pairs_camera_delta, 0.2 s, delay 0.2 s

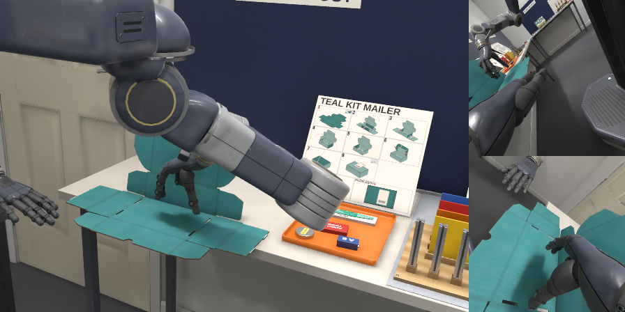R -132 105 1147, -9 93 37, -81 -28 52, 96, tips 15 -9 124, 24 102 125, 6 102 125, -10 41 66, -21 39 60. L -504 177 1159, 22 96 19, -87 10 49, 29, tips 55 -104 74, 27 -144 97, 4 -151 105, -17 -145 97, -40 -123 85. Base. Camera 1344, 5 -94 -33

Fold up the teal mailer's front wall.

R: position x=+3 y=+4 z=+9 rotation rx=-0.4 ry=-0.8 rz=-1.9 grip=-12 thumb thumb_x=+0 thumb_y=+5 thumb_z=+1 index index_x=+0 index_y=-7 index_z=+1 middle middle_x=+0 middle_y=-6 middle_z=+0 ring ring_x=+0 ring_y=-1 ring_z=+0 little little_x=+1 little_y=+0 little_z=+0 | L: position x=+1 y=+13 z=+4 grip=-1 thumb thumb_x=+1 thumb_y=+0 thumb_z=+1 index index_x=+0 index_y=+0 index_z=+0 middle middle_x=+0 middle_y=-3 middle_z=-4 ring ring_x=+0 ring_y=+0 ring_z=+0 little little_x=+0 little_y=+1 little_z=+1 | base forward=+0 left=+0 turn_left=+0.0
